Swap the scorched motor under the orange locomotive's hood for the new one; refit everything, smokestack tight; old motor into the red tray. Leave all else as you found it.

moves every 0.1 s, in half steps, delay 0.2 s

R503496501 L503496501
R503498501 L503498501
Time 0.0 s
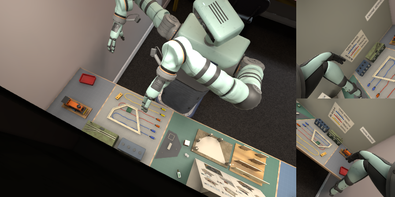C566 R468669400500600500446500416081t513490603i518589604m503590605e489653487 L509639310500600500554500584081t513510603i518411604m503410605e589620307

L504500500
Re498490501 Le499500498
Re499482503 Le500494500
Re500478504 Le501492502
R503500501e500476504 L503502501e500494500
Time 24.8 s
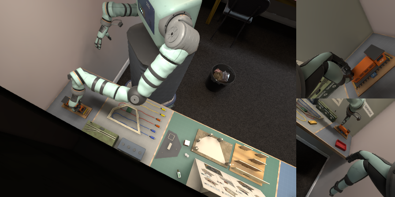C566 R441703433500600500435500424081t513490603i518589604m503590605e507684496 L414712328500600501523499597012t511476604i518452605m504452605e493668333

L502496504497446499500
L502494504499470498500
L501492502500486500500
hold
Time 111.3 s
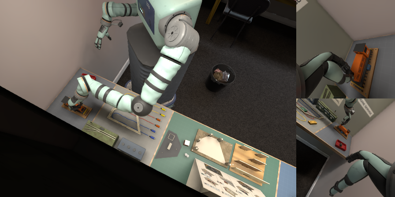C566 R441703433500600500435500424081t513490603i518589604m503590605e507683497 L414713329500600499589500546014t513475605i518448606m504449606e502656309

hold
Li499519492
hold
Lt501480493i499513495m501507498
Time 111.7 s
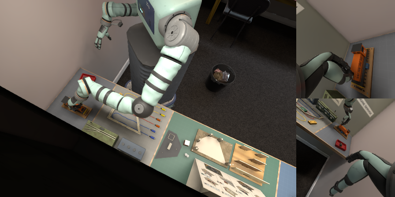C566 R441703433500600500435500424081t513490603i518589604m503590605e506683497 L414713329500600500590500544011t513474604i518450605m503451605e502656308

L502496499500496500500t500494498i501504498m500502499
L502496499500492500500t500501500i501500500m500499500
L502496499500490500500t500501500i501499500
L502496499500486500500t500501500i500498500m500498500
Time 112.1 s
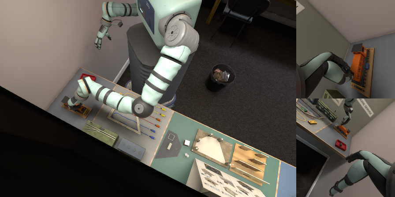C566 R441703433500600500435500424081t513490603i518589604m503590605e507683496 L414713329500600500589500546013t513476604i518449605m503450605e502656309

L502498499500468500500t500501500i500498500m500497500
L501498502500446500500t500504500i500495500m500494500
L500496500500422500500m500494500e464532562
L500498500500404500500t500502500i500496500
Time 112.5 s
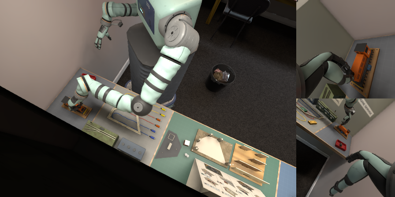C566 R441703433500600500435500424081t513490603i518589604m503590605e507683496 L414712328500600501569499573021t513479605i518445605m503446605e500660314

L501498502498398501500t499500500
L503498501497400499500t500499500
L504498503497416499500e446494580
L504498505497438499500t500495500i500504500m500503500
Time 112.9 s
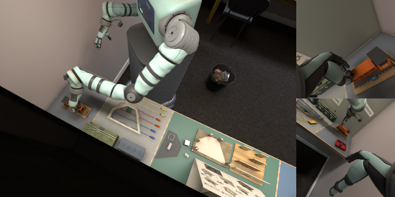C566 R441703433500600500435500424081t513490603i518589604m503590605e507683496 L414713328500600501501499600025t513480605i518442605m503443605e489666334

L503496501499464498500t500494500i500505500m500505500
L503496501500486500500i500505500m500505500
L502496499498500501500t500499500i500506500m500505500
L502498499498510501500t500501500i500506500m500505500
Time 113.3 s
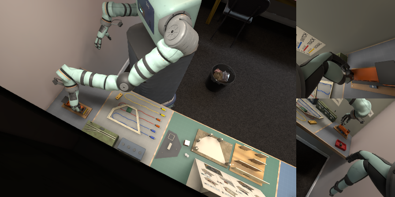C566 R441703433500600500435500424081t513490603i518589604m503590605e507683496 L414712329500600500478500598016t513475605i518447605m503447605e483664342

L502498499500532500500i500501500m500505500
L502496499500556500500t500494499i499503499m500501500
L500496500501580502500t501487496i499507497m501502498e548502421
L501498502502598499500t501483494i499510496m501503497
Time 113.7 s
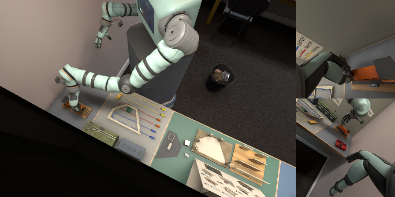C566 R441704433500600500435500424081t513490603i518589604m503590605e507683497 L414712328500600499502501600014t513477605i518449606m503450606e488666336

L504498500502606499500t501482494m501505497
L504496500500608500500t499482494i500510496m500506497e549456400
L504496500500608500500t497483494i500511496m500507497
L504496498502604499500t495485494
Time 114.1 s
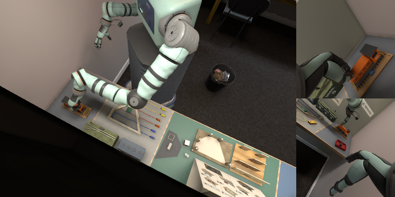C566 R441704433500600500435500424081t513490603i518589604m503590605e507683497 L414713329500600499572501570009t517471604i518451605m504449605e499660315

L505496496503586501500t493487495m501508497
L504494494501562502500t496486495i498508497m501507498
L505494491501536502500
L504494489502516499500
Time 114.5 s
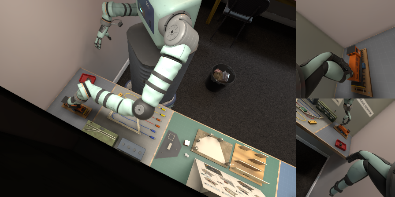C566 R441704433500600500435500424081t513490603i518589604m503590605e507683497 L414713330500600499599500512002t519467603i518456604m503449605e503651304

L502494490500506500500i499509496m500508497
hold
hold
L504498498500500500500
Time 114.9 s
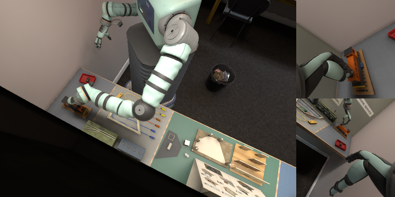C566 R441704433500600500435500424081t513490603i518589604m503590605e507683497 L414713330500600500600500503000t520464602i517455604m503450606e504650303

hold
hold
hold
Lt496490496i500510497m501508497
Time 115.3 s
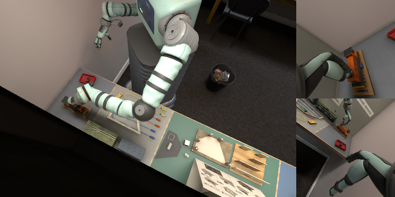C566 R441704433500600500435500424081t513490603i518589604m503590605e507683497 L414713330500600500600500503000t519463602i517455604m503450606e504650303

Lt495495498i500505498m501505498
Lt494506501i501496500m501498499
Lt494514502i501488500m501494499
Lt493516502i501488501m500493499
Lt493516502i501490501m500494500
L499496498i500496501m500497501
Lt499502500i500499500
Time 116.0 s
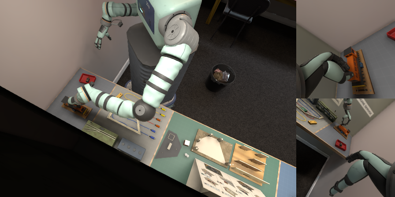C566 R441703433500600500435500424081t513490603i518589604m503590605e507683497 L415713330500600500600500503023t513478604i518443605m503442605e504650303

Lt501498500m500501500
hold
hold
hold
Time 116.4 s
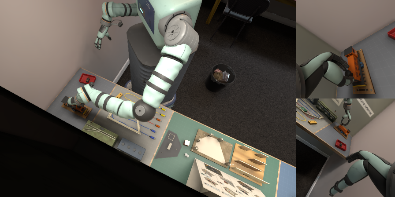C566 R441703433500600500435500424081t513490603i518589604m503590605e507683497 L414713330500600500600500503026t512480604i518442605m504442605e504650303

hold
hold
L501496502500498500500
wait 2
L501496497500496500500
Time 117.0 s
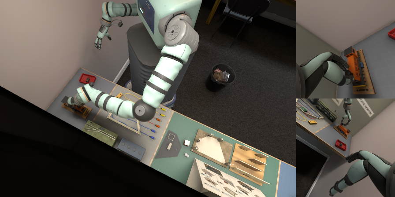C566 R441703433500600500435500424081t513490603i518589604m503590605e507683497 L414713330500600500600500504025t513479604i518442605m503442605e504650303

L502496495500488500500
L502496495500470500500
L502496499500448500500
L500498500500424500500
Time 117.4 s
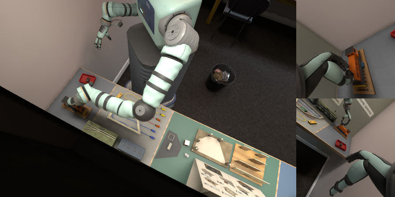C566 R441703433500600500435500424081t513490603i518589604m503590605e507683497 L414713329500600500599500512025t513479604i518442605m503442605e504651304

L500498500500408500500
L502498499497414499500e469538560
L501496502497434499500t500498500i500502500m500503500
L501496502498460501500t500495500i500504500m500505500
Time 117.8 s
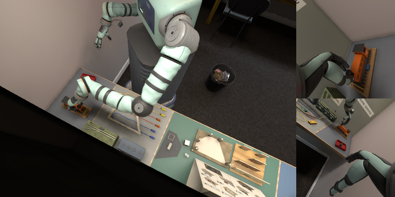C566 R441703433500600500435500424081t513490603i518589604m503590605e507683496 L414713329500600501576499565025t513479604i518442605m503442605e499661315

L503498501498482501500m500505500
Lt500496500i500504500m500505500
Lt500501500i500504500m500505500
L502498499499504498500i500504500m500505500
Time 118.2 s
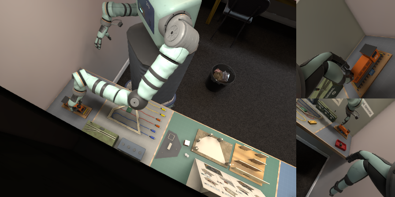C566 R441703433500600500435500424081t513490603i518589604m503590605e507683497 L414712329500600500557500582017t513476605i518446605m503447605e497663319

L502498499500510500500i500504500m500500499
L503498501500530500500i500505500m500499499
L501498502500552500500t501488497i500505498m500504498
L503496501500576500500t501480493i499511495m500508497e526460440
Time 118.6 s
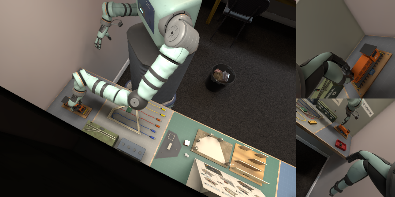C566 R441704433500600500435500424081t513490603i518589604m503590605e507683497 L414713329500600500562500578016t513477605i518449605m503449605e498662317

L504496503500594500500t502476491i499513494m500510497
L502494499501586502500t501475490i499515493m501510496
L502494499503566501500t500474489i499517492m501510496
L502494499503540501500t498475489
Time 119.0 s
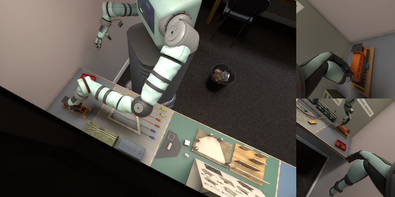C566 R441703433500600500435500424081t513490603i518589604m503590605e507683497 L414713329500600499595500530010t516473604i518451605m502451605e503653305

L500494500500518500500t496475489
L500494500500506500500
hold
Lt494475489
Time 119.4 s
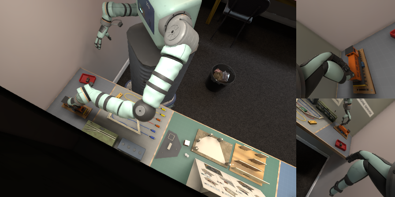C566 R441703433500600500435500424081t513490603i518589604m503590605e507683497 L414713329500600500600500505008t518472604i516451605m502453605e504650303

hold
Lt495481492i501513494m501507496
L502496499t498493498i501505499m501502499
Lt500501500i500499500m500499500
Lt500501500i499499500m500499500
Lt499502500i499499500m500498500
Lt499502500i499498500m500498500
L503494501t498505500i500494500m500492500
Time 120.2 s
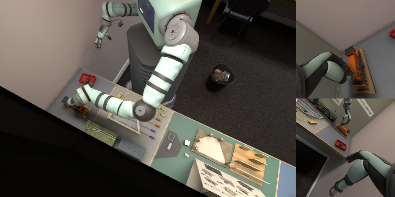C566 R441703433500600500435500424081t513490603i518589604m503590605e507683497 L414713329500600500600500505013t519475604i516448605m502451605e504650303

L503488501t495509500i501490500m500490500
L501480502t495507500i502493500m501491500
L501468502t496503500
L505458502500498500500t498501500i501499500m501497500
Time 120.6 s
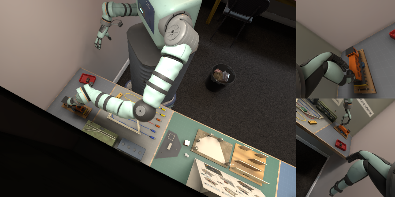C566 R441703433500600500435500424081t513490603i518589604m503590605e507683497 L414711329500600500600500505029t515482604i516440605m502441605e504649302

L524450513500486500500t499506500i501493500m500493500
L545444523500470500500t499512500i500488500m500488500e519490484
L563446529499454498500t499513500i500487500m500487500
L574452533499448498500i500491500
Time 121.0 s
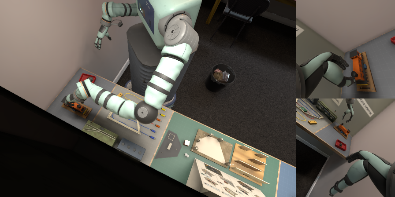C566 R441703433500600500435500424081t513490603i518589604m503590605e507683497 L419700331500600500599500516042t513488604i518433605m503433605e507646299

L567458532500452500500
L555468526500460500500
L536480518500472500500
L521488512499484498500
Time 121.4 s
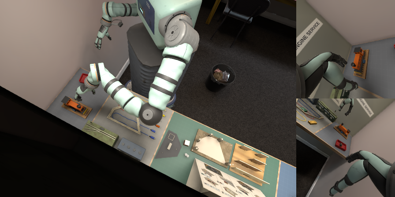C566 R441703433500600500435500424081t513490603i518589604m503590605e506683496 L433692337499600500587501549059t512496604i518425605m503425605e510649299

L512494505499492498500
hold
hold
hold
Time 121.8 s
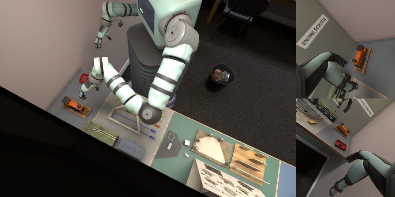C566 R441703433500600500435500424081t513490603i518589604m503590605e506683496 L436691339500600500583500556060t512497604i518425605m503425605e510650300

hold
hold
hold
hold
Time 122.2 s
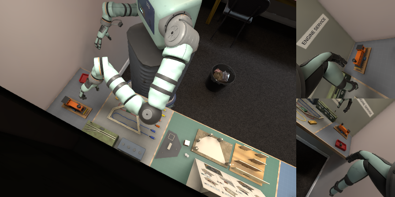C566 R441703433500600500435500424081t513490603i518589604m503590605e506683496 L436691339500600500583500556060t512497604i518425605m503425605e509650300

hold
hold
hold
hold
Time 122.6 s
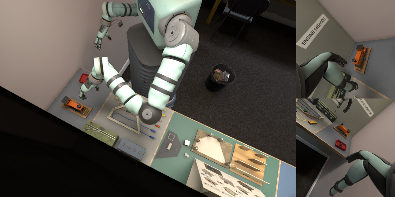C566 R441703433500600500435500424081t513490603i518589604m503590605e506683496 L436691339500600500583500556060t512497604i518425605m503425605e509650300

done
